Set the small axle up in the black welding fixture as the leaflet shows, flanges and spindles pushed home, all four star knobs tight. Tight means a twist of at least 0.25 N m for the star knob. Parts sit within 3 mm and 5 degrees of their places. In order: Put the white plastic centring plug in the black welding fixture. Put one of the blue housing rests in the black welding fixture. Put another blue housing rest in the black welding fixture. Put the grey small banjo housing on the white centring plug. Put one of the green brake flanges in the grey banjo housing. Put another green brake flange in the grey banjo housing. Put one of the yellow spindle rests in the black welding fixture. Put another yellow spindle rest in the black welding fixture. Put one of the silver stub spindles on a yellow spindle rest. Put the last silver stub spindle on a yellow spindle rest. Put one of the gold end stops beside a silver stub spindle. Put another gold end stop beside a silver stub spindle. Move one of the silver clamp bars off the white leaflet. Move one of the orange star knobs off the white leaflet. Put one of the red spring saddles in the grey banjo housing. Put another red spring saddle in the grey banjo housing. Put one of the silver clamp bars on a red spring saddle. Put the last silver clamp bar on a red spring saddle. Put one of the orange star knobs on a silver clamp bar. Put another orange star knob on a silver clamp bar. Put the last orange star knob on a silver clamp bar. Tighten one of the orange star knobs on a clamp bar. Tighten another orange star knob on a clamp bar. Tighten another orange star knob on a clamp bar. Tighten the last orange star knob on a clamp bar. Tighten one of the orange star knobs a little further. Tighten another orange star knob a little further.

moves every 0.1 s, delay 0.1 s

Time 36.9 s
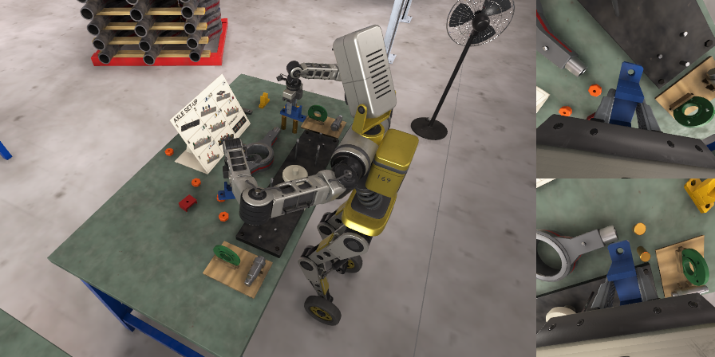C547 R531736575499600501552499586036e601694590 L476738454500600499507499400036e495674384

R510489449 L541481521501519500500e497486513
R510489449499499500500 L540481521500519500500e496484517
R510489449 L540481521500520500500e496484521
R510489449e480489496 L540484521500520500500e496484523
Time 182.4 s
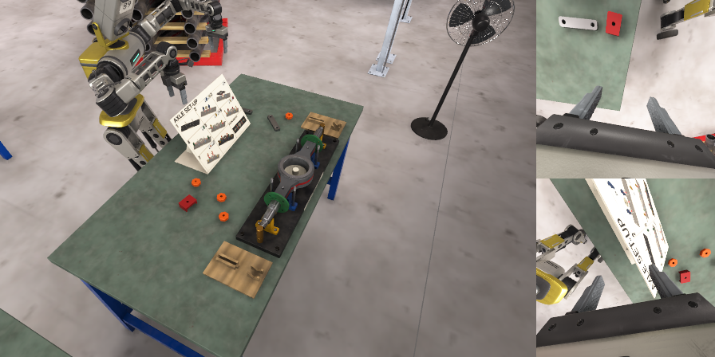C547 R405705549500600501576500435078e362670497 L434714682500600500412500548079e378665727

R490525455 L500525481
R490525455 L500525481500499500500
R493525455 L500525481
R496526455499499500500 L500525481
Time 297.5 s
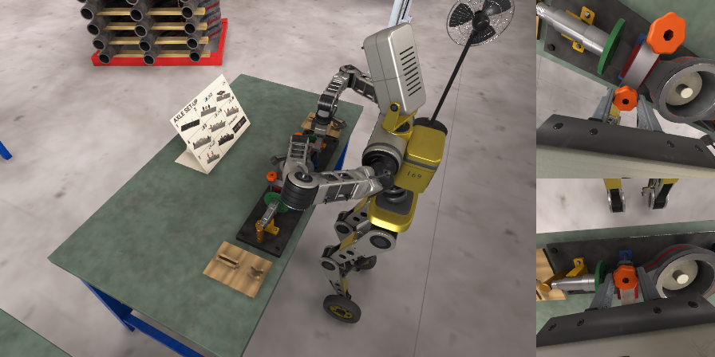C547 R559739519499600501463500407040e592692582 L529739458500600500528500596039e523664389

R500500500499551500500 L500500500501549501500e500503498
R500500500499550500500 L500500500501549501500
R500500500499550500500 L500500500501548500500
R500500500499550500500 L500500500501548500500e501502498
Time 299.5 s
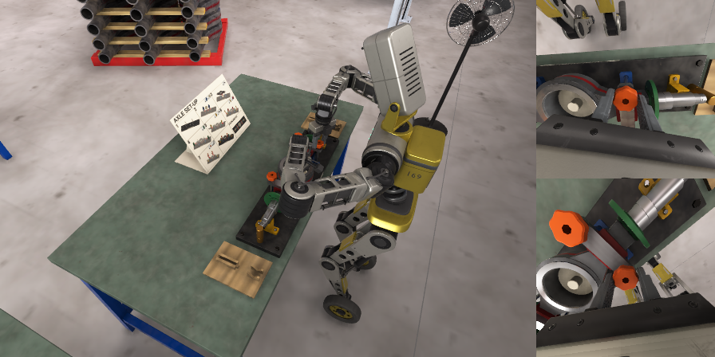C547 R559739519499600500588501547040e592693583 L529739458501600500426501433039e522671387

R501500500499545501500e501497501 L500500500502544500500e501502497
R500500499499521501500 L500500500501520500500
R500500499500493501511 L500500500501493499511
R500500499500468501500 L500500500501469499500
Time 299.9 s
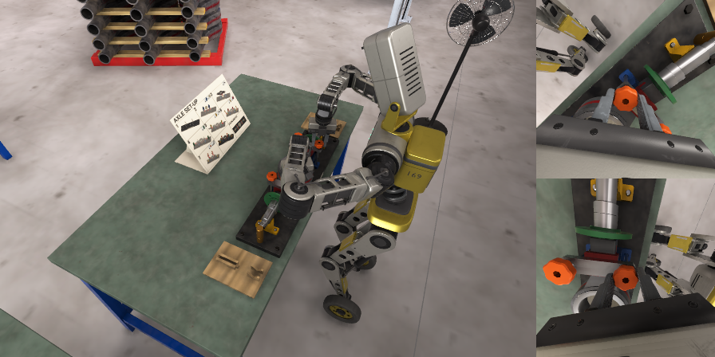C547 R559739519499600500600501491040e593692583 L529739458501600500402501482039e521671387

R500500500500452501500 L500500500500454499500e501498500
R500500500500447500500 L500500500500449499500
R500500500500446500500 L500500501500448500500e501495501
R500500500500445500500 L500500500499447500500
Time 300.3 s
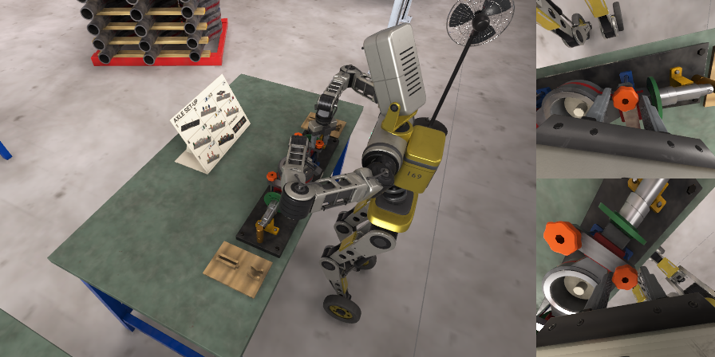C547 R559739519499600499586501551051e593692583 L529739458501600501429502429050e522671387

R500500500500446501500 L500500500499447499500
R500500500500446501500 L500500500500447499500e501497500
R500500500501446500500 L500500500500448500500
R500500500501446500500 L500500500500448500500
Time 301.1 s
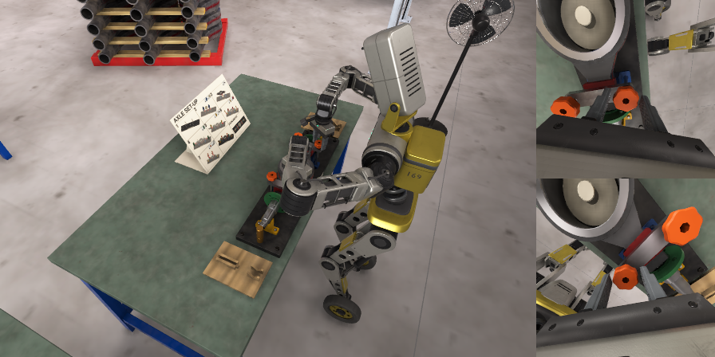C547 R559739519500600499441501581051e592693583 L529739458501600501573500432050e523668387

R500500500501446500500 L500500500500447500500
R500500500501446500500 L500500500500447499500
R500500500500445500500 L500500500500448499500e502495501
R500500500500445500500 L500500500500448500500
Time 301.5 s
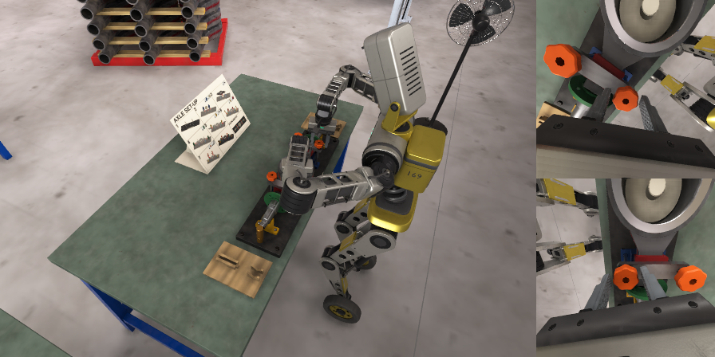C547 R559739519500600500401500512051e592692582 L529739458501600501600499505050e523667388

R500500500500446500500 L500500500499447500500
R500499500501446500500 L500500500499447499500e500495502
R500500501501446501500 L500500500500448500500
R500500500500446500500 L500500500500448500500
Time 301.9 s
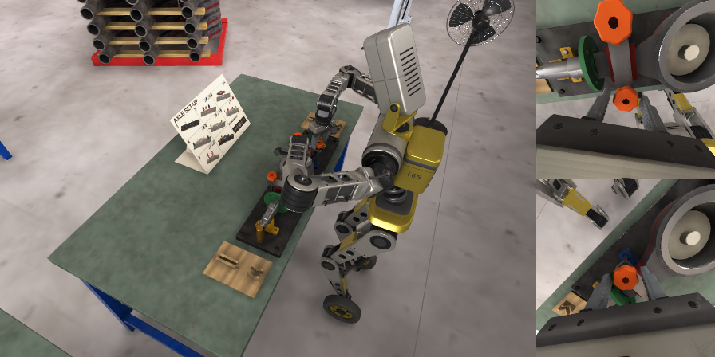C547 R559739519500600500424500435051e592693582 L529739458501600500565499576050e523665389

R500500500500446500500 L500500500500447499500e502494502
R500500500500445500500 L500500500499447499500
R500500500501449500500e500497501 L501500500499451500500
R500500500501469500500 L500500500500470500500
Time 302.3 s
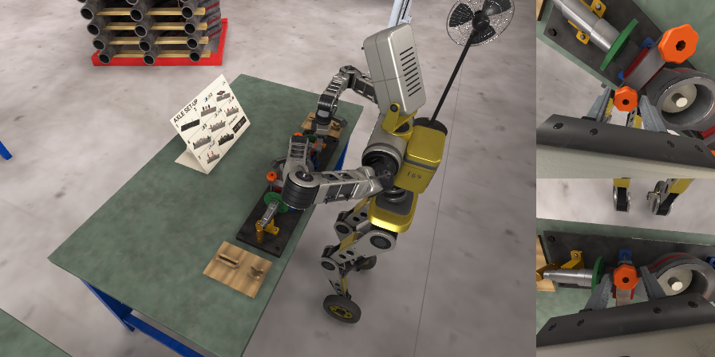C547 R559739519499600500497500400051e592693583 L529739458501600500491500600050e524662389

R500500500500489500500 L500500500500490500500
R500500500
L500500500
R500500500500502500460 L500500500500502500460
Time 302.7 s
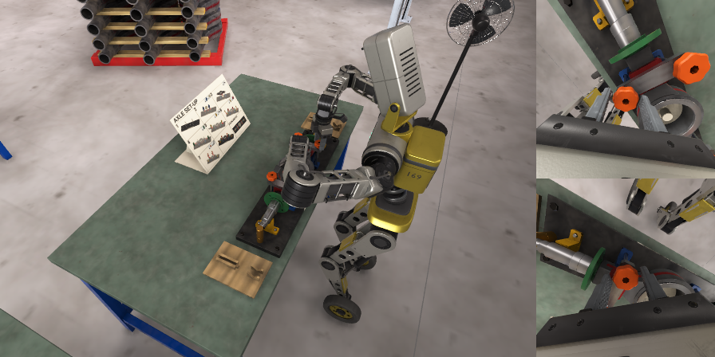C547 R559739519499600500525500403051e592692583 L529739458501600500465500594050e524662389

R500500500500508500460 L500500500500508500460
R500500500500517500460 L500500500500517500461
R500500500500533500500 L500500500500532500500
R500500500500548500500 L500500500500546500500e498504499
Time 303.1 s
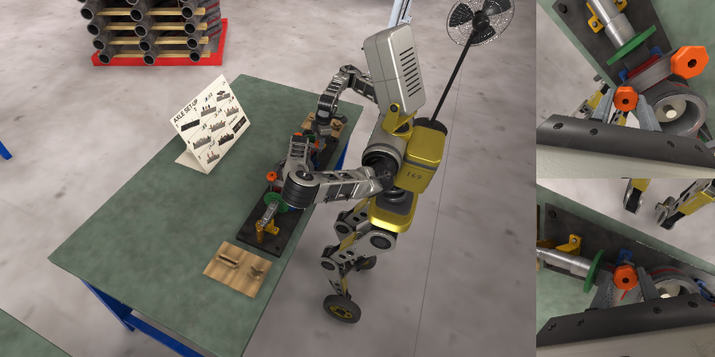C547 R559739519499600500513500401040e592692583 L529739458501600500477500597039e524662389

R500500500499554500500 L500500500500551500500
R500500500499554501500 L500500500501552500500e500503498
R500500500499554501500 L500500500501553500500
R500500500499554501500 L500500500501553500500
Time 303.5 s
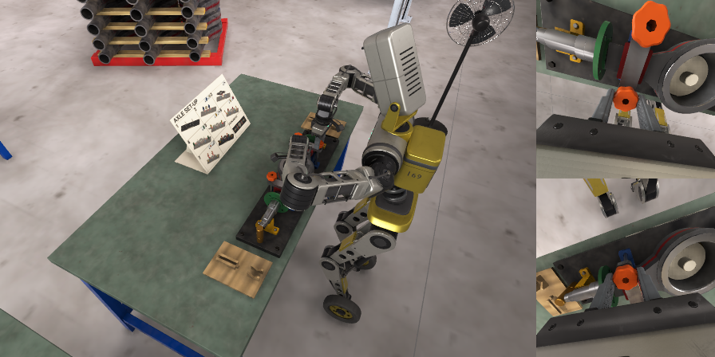C547 R559739519499600501440500420040e592692582 L529739458501600500549500587039e523664389

R500500501499555501500 L500500500501553500500e500503498
R500500501499555501500 L500500500501553500500
R500500501499555501500e502499501 L500500500501552500500
R500500501499554501500 L500500500501552500500
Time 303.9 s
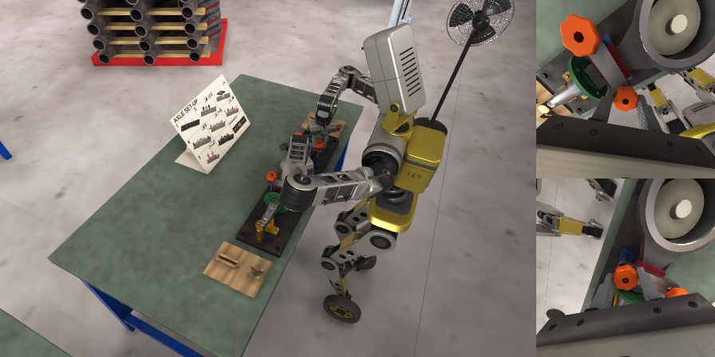C547 R559739519500600501400500490040e592693582 L529739458500600500597500525039e522666389

R501500501499554501500 L500500500501553500500
R501500501500555501500 L500500500501553500500e501502497
R501500501500555501500 L500500500501553500500
R501500500500554501500 L500500500501553500500
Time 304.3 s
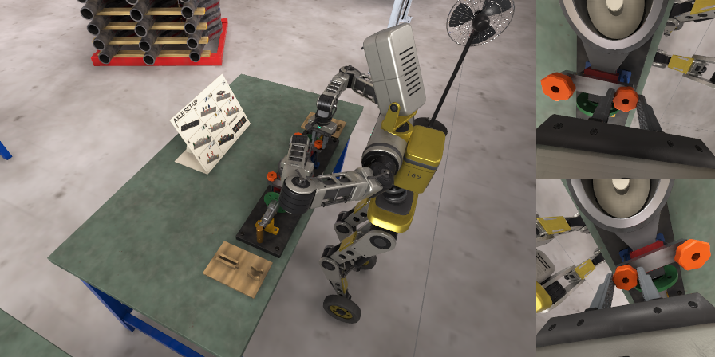C547 R559739519500600500426500567040e592693582 L529739458500600500585500448039e522667389

R501500500500554500500e500497500 L500500500501552500500
R501500500500555500500 L500500500501552500500
R501500500500555500500 L500500500501553499500
R501500500499554500500 L500500500501553499500e501502497
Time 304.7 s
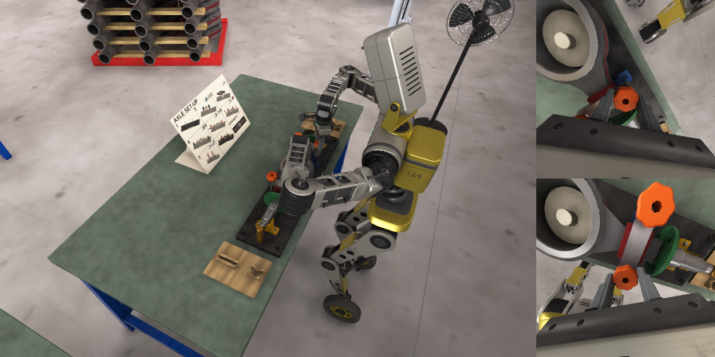C547 R559739519499600500499500600040e592693582 L529739458500600500522500402039e522669388

R501500500499554500500 L500500500501552500500
R501500500499554500500 L500500500501553500500
R501500500499554501500 L500500500501553500500e500504497
R501500500499555501500 L500500500501552500500
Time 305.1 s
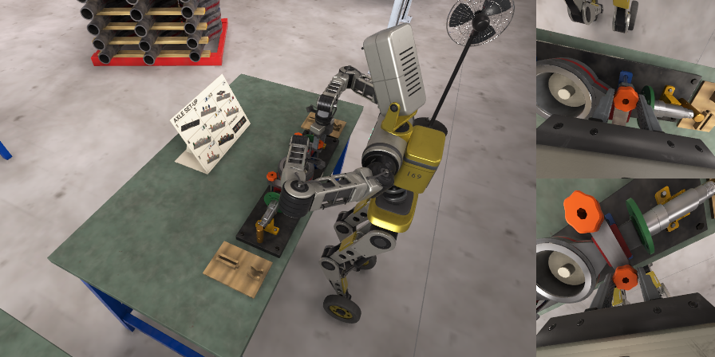C547 R559739519500600501580500561040e592693582 L529739458500600500437500423039e521671388

R501500500499555501500 L500500500501553500500e501501498
R500500500499551501500e502497502 L500500500501549499500
R500500500499531501500 L500500500501530499500
R500500500499511501500 L500500500501511499500
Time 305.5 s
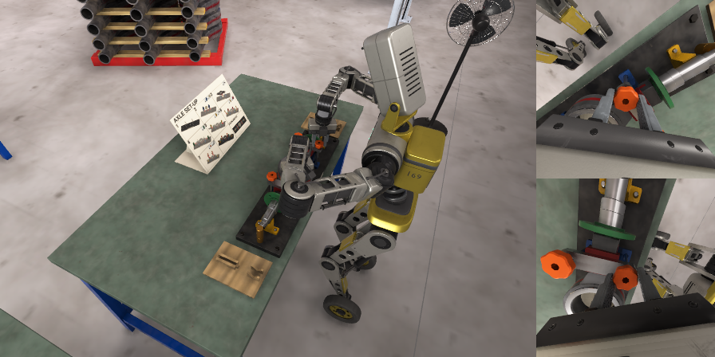C547 R559739519500600501600500494040e592693582 L529739458500600500402500479039e522671388

hold
hold
R500500500500500501516 L500500500501499499517
hold
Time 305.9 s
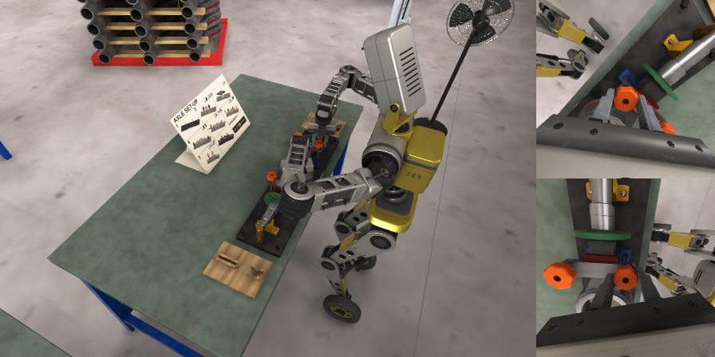C547 R559739519500600500599500484040e592693583 L529739458500600500401500489039e522671387

hold
L500500500500500500500
hold
hold
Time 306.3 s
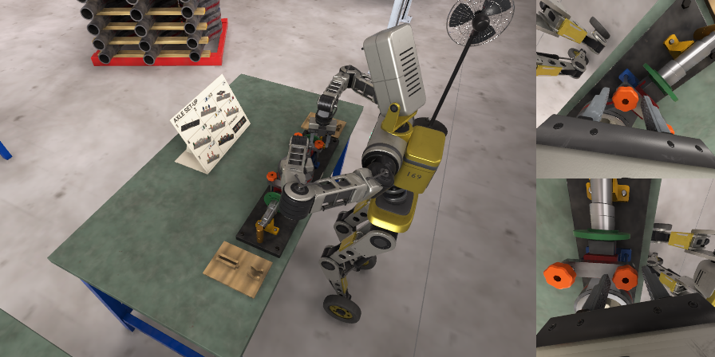C547 R559739519499600500599501484056e592693583 L529739458500600501401500488056e522672387

R500491499 L500489500500499500500
R500482500500497500500 L500479500500494500500
R500482500500483500500 L500481500500478499500
R500487500500469499500 L500488500500462499500
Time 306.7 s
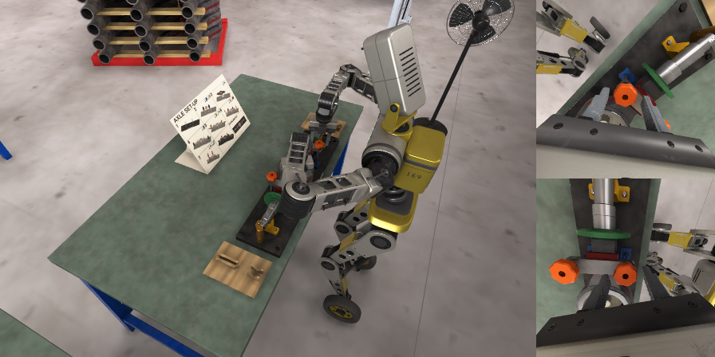C547 R559735519499600500599501490056e592690583 L529734458500600501402500480056e523669386

R498490501501462499500 L498492501500455500500e502491500
R497491501501459500500 L497492501500454500500e502491502
R497493502500458500500 L497493502500454499500e502492502
R496494502500458500500e501490501 L496494503500453499500e502492502
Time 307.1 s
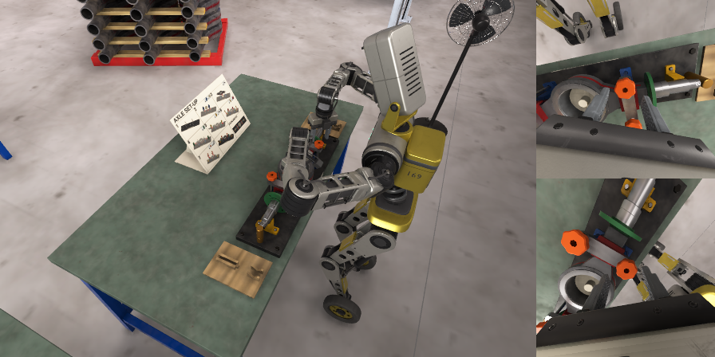C547 R558730519499600500592500539056e591688582 L529730458500600501430501429056e523667386

R494494503500459500500e501487500 L494494503500453500500
R493494503500459500500 L494495503499453500500
R493496504500458500500 L493496503499453500500
R493498504500458500500 L493497503500454500500e500493503
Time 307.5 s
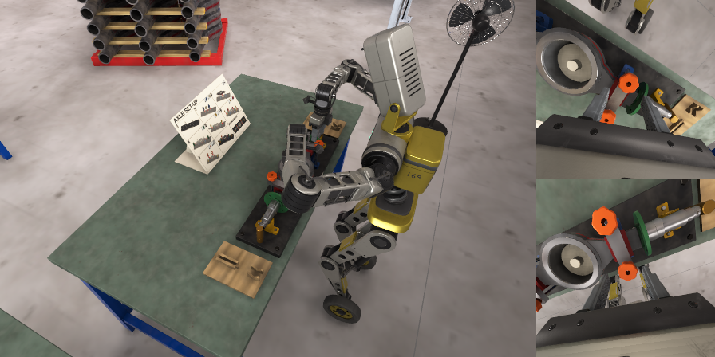C547 R556728520500600500551500586056e591685582 L526728460500600501494501400056e524664388

R492498504501458500500 L492498504500454500500e500492504
R492499503501458500500 L492499504500453500500e500492505
R492500504500458500500e499499499 L492500504500453500500e500495504
R492500504500458500500e501492501 L492500504500454500500e501494504
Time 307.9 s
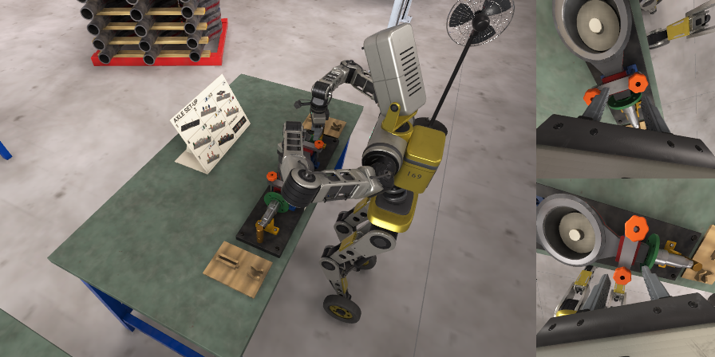C547 R552727522500600500481500598056e591686581 L522727461500600500568500426056e524660390

R492500504500458500500e501493500 L492500504500454500500e501493505
R492500503500458500500 L493500504500453500500e501493505
R492501504500458500500 L493501504500453500500e500494505
R492501504500458500500 L492502504500454500500e500494505
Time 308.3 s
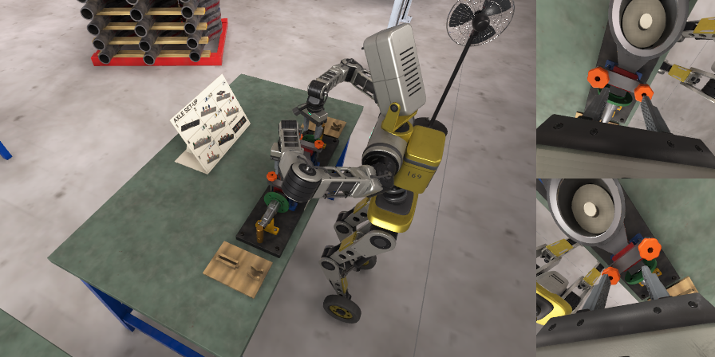C547 R549727524500600500432500573056e590684581 L519727463500600500598500480056e524658392

R492502504500458501500 L492502503500454500500e501493506
R492502503500458500500 L492501503500453500500
R492502504500459500500 L493501504500453500500
R492502504500459500500 L492502504500453500500
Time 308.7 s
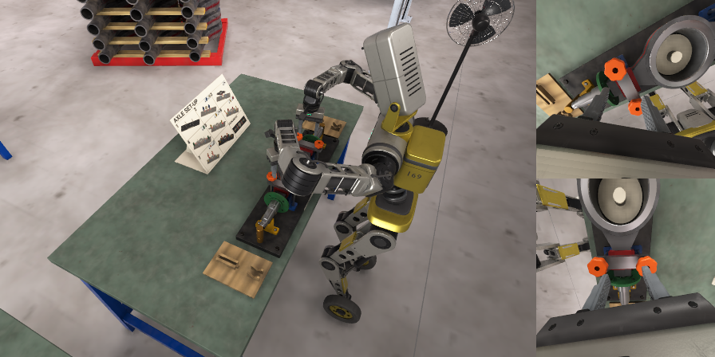C547 R545728525500600500402500517056e590686581 L516728464500600500587500549056e524655395

R493502504500458500500 L492502504500454500500e497502505
R493502503500458500500 L492502504500454500500
R492502503500458500500 L493503503500453500500
R492503504500458500500 L493503503499453500500e497503505
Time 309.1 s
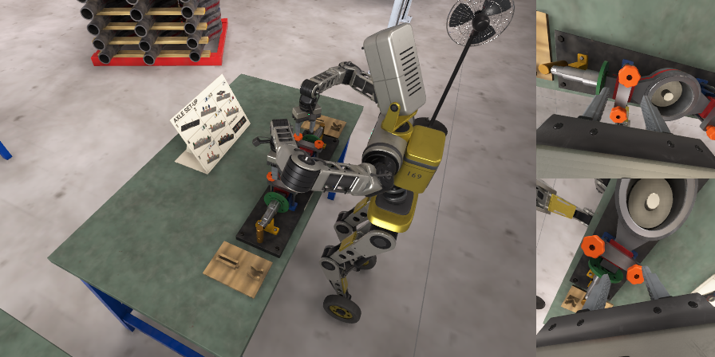C547 R542729527500600500410500456056e589687580 L512728466500600500534500594056e524655397

R493503504500458500500 L493503504499453500500e497503505
R493504504500458500500 L493503504500453500500e498501505
R493504503500458501500 L493503503500454501500e497504503
R494505503500458501500 L494505503500454500500
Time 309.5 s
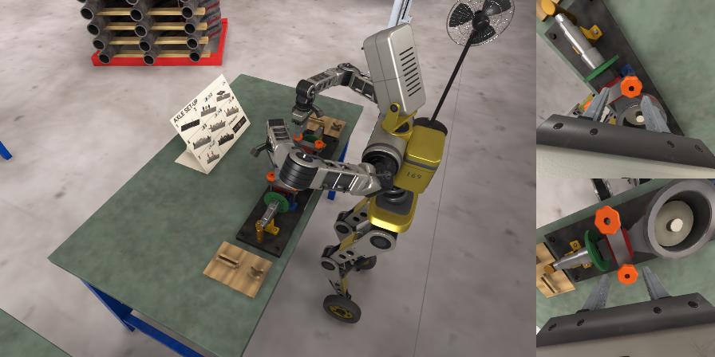C547 R539730529500600500455500411056e588689580 L509730468500600500464500593056e523655399

R495507502501459500500 L495507503500454500500
R496509502501463500500 L496508502500457500500
R498514501500477500500 L498514501500471500500
R500518500 L500518500500487500500
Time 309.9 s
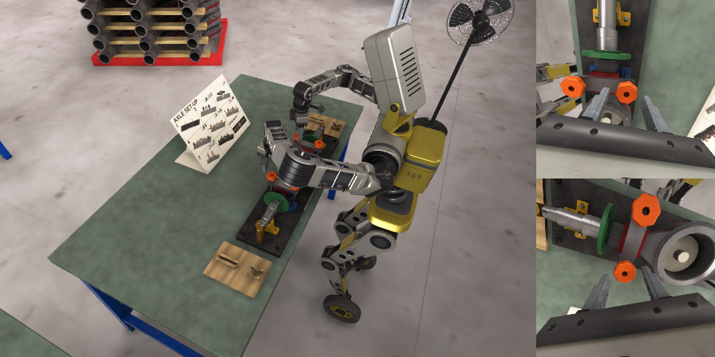C547 R536733530500600500514500401056e587690579 L507733469500600500413500549056e522656402

R500513500500499500500 L500513499
L500505500
hold
hold
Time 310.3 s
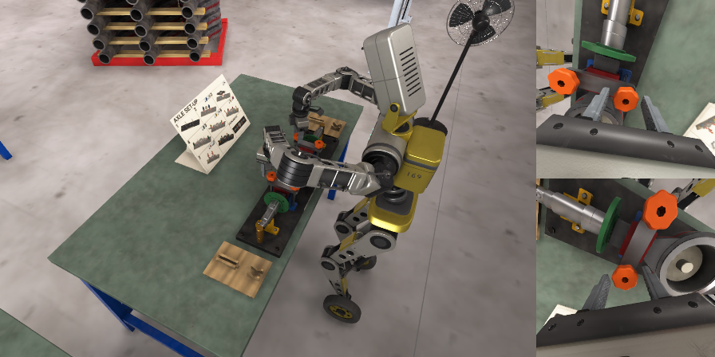C547 R536738530500600500521500402056e588693579 L507738469500600500408500539056e521657403

R500500500500508500460 L500499500500508500460
R500500500500518500460 L500499500500518500460
R500500500500533500460 L500500500500533500460e495514495
R500500499500546500490 L500500500500547500490
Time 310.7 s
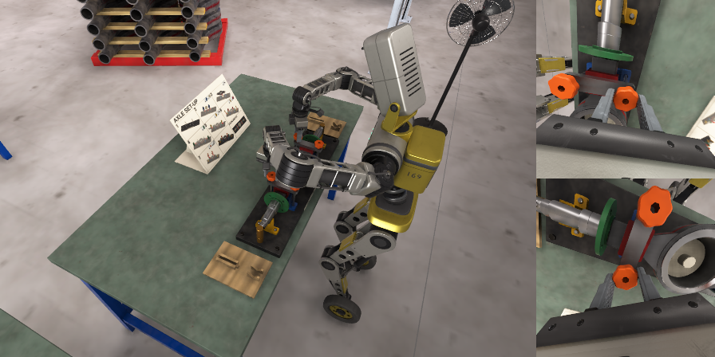C547 R536738530500600500508500400040e588693579 L507738469500600500414500551039e520658402

R500500499500551500490 L500500500500553500490
R500500499500553500490 L501500500500554500490
R500500499500553500500 L501500500500554500500e499505498
R500500499500553500500e500499500 L501500500500554500500
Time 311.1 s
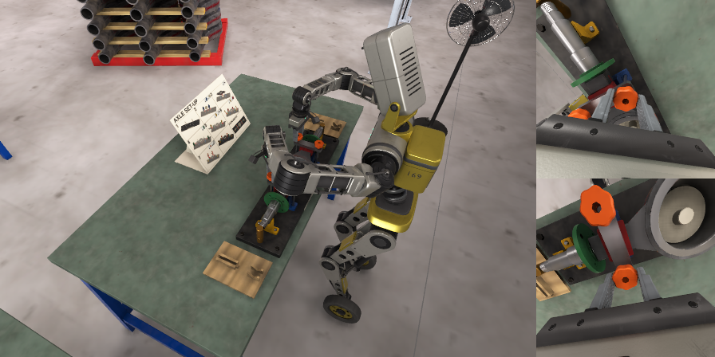C547 R536738530500600500438500421040e588693579 L507738469500600500472500596039e519664400

R500500499500553500500 L501500499500554499500
R500500499500553500500 L501500499500554499500
R500500499500553500500 L501500499500554500500
R500500499500553500500 L501500499500554499500
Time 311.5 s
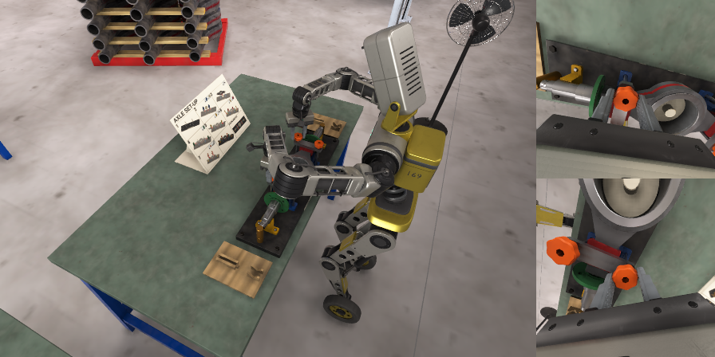C547 R536738530500600500401500490040e588693579 L507738469500600500552500586039e518666400

R500500499500553500500 L501500499500554499500e500503499
R500500499500553500500 L501500499500554500500
R500500499500553500500 L501500499500554499500
R500500499500554500500 L500500498500553499500
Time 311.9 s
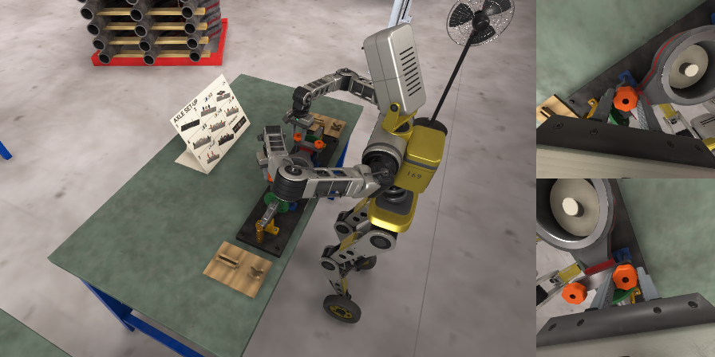C547 R536738530500600500424500565040e588694579 L507738469500600500598500520039e518668399

R499500499500554500500 L500500498500553500500e500502499
R499500499500553500500e500499500 L500500498500554500500
R499500499500553500500 L500500498500554499500
R499500499500553500500 L500500499499554500500
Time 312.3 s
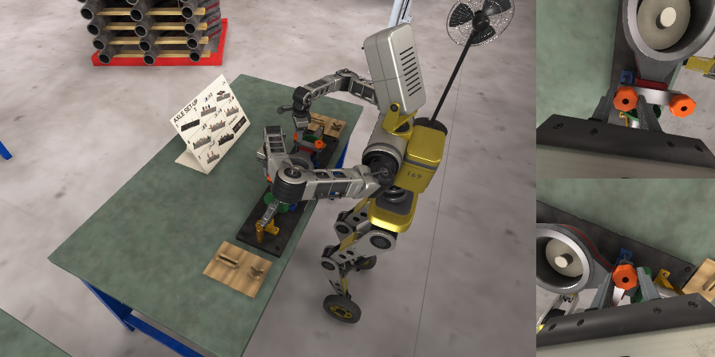C547 R536738530500600500495500600040e588695579 L507738469500600500582500442039e517670399

R499500499500553500500 L500500499500554500500
R499500499500553500500 L500500499500554500500
R499500499500553500500 L499500499499554500500e500501499
R499500499500553500500 L499500499500554500500
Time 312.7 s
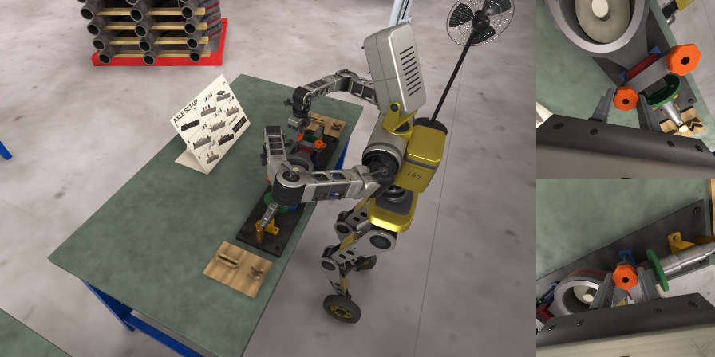C547 R536738530500600500569500573040e588696579 L507738469500600500513500401039e517673398

R499500500500553500500 L499500499500554500500
R500500500500553500500 L499500499499554500500
R500500500500553500500 L499500499500554500500e500501499
R500500500500548500500 L499500499500549500500
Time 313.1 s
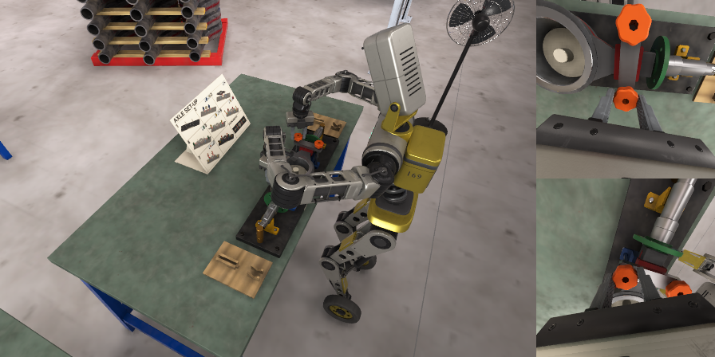C547 R536738530500600500600500501040e588697579 L507738469500600500436500423039e516674398

R500500500500523500500 L500500499500523500500
R500500500500494500511 L500500500500494500511
R500500500500470500500 L500500500500470500500
R500500500500456500500 L500500500500455500500
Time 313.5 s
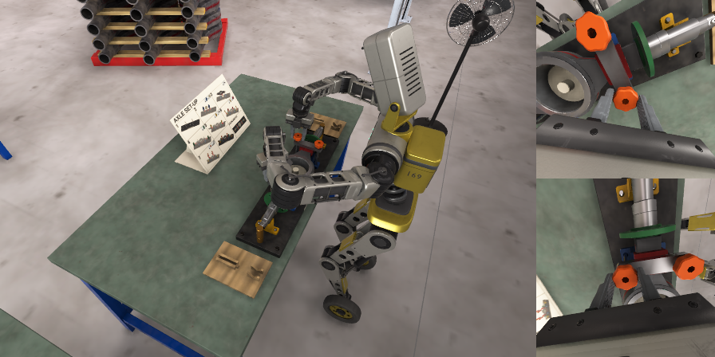C547 R536738530500600500596500472051e588697578 L507738469500600500417500445050e516674398

R500500500500450500500 L500500500500450500500e501494501
R500500500500449500500 L500500500500449500500
R500500500500449500500 L500500500500449500500
R500500500500449500500 L500500500500449500500
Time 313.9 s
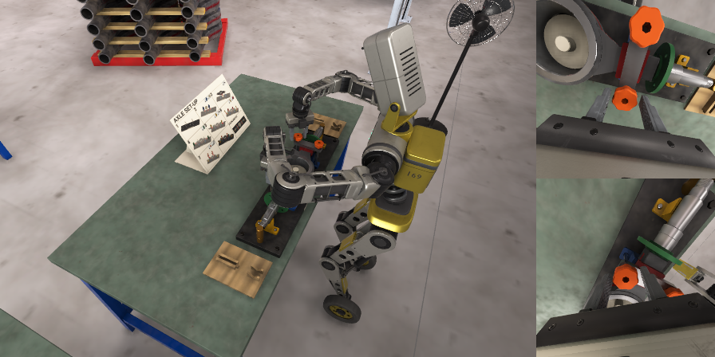C547 R536738530500600500593500537051e588697579 L507738469500600500468500405050e517673398

R500499500500449500500 L500500500500449500500
R500499500500449500500 L500500500500449500500e501494501
R500500500500449500500 L500500500500449500500
R500500500500449500500 L500500500500449500500
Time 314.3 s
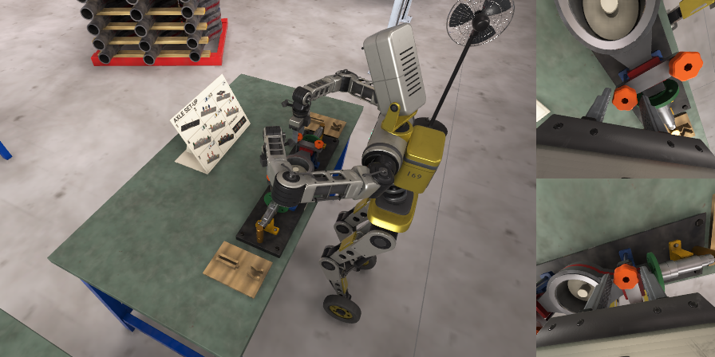C547 R536738530500600500540500592051e587696579 L507738469500600500544500410050e517672398

R500500500500449500500 L500500500500449500500
R500500500500449500500 L500500500500449500500e501495501
R500500500500449500500 L500500500500450500500
R500500500500449500500 L500500500500450500500
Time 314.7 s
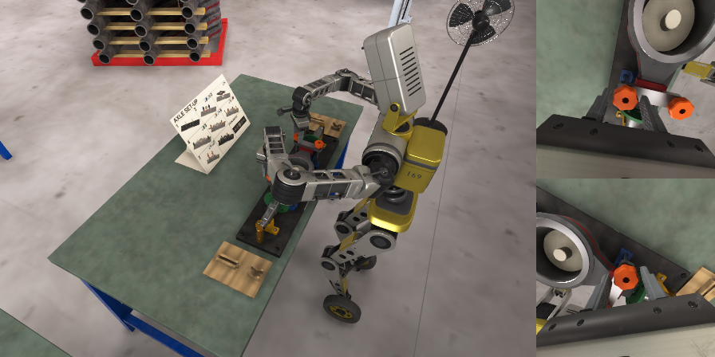C547 R536738530500600500464500593051e587695579 L507738469500600500594500467050e517670399

R500500500500449500500 L500500501500449500500e501494502
R500500500499449500500 L500500501500449500500
R500500500499449500500 L500500500500449500500
R500500500500449500500 L500500499500449500500
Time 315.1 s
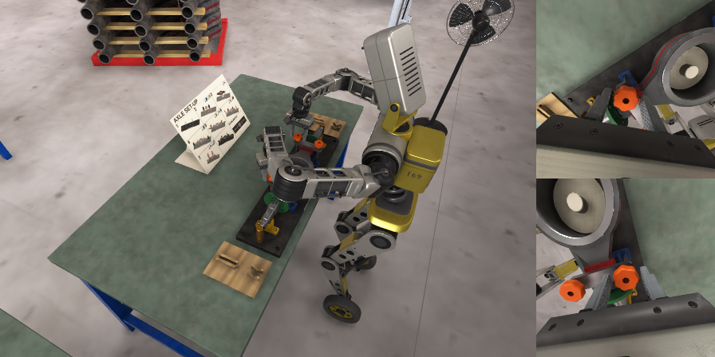C547 R536738530500600500405500532051e588694579 L507738469500600500586500551050e518668399

R500500500500449500500 L500500500500449500500e502493502
R500500500500449500500e501496501 L500500500500449500500
R500500501500449500500 L500500500499449500500
R500500500500449500500 L501500500500449500500
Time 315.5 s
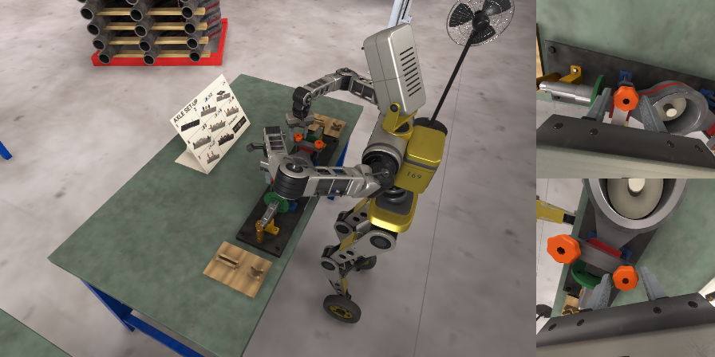C547 R536738530500600500406500465051e588693579 L507738469500600500535500594050e518665400

R500501500500449500500 L500500500500450500500
R500500500500449500500 L500500500500450500500
R500500500500449500500 L500500500500449500500
R500500500500449500500 L500500500500449500500e503492503
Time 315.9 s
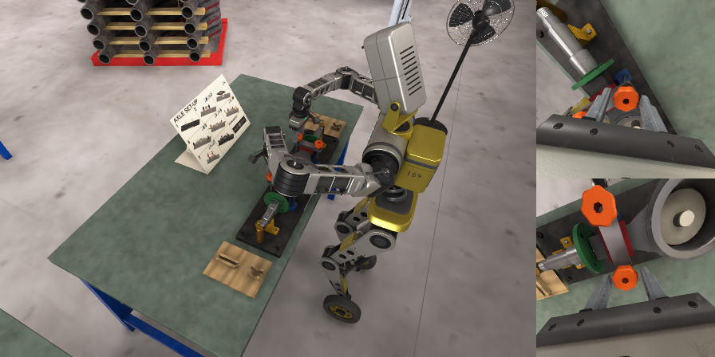C547 R536738530500600500458500409051e588693579 L507738469500600500460500591050e518663400

R500500500500449500500 L500500500500449500500
R500500500500452500500 L500499500499453500500
R500499500500470500500 L500500500500471500500
L500500500500490500500
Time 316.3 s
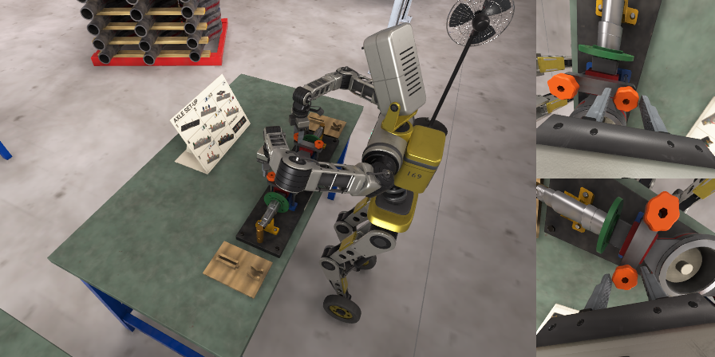C547 R536738530500600500532500405051e588693579 L507738469500600500408500539050e519660402

R500500500
hold
R500500500500501500460 L500500500500501500460
R500500500500508500460 L500500500500508500460
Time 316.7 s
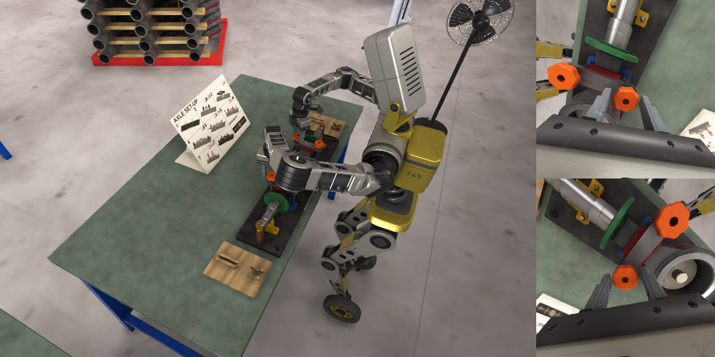C547 R536738530500600500540500408051e588692579 L507738469500600500405500530050e520660402

R500500499500517500461 L500500500500517500460
R500500499500532500500 L500500500500532500490
R500500499500545500500 L500500500500545500490
R500500499500550500500 L501500500500550499490e499504499
